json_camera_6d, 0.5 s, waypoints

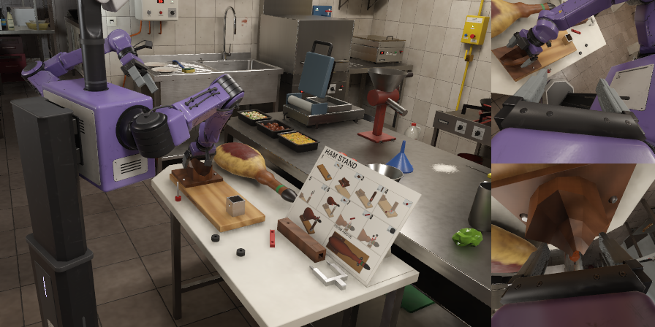R -202 -4 1781, -32 54 78, -87 15 -46, 94. L -355 -281 1565, 54 82 -16, -22 -4 -97, 94. Base. Camera 774, 4 -92 -38
{"right": {"position": [-0.202, -0.004, 1.781], "rotation": [0.369, 0.830, -0.418, -0.872, 0.154, -0.464], "gripper": 0.094}, "left": {"position": [-0.355, -0.281, 1.565], "rotation": [0.810, -0.564, -0.163, -0.223, -0.039, -0.974], "gripper": 0.094}, "base": [0.000, 0.000, 0.000]}

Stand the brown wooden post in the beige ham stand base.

{"right": {"position": [-0.189, -0.042, 1.744], "rotation": [0.371, 0.830, -0.417, -0.870, 0.154, -0.468], "gripper": 0.094}, "left": {"position": [-0.356, -0.281, 1.565], "rotation": [0.810, -0.564, -0.163, -0.223, -0.038, -0.974], "gripper": 0.094}, "base": [0.000, 0.000, 0.000]}
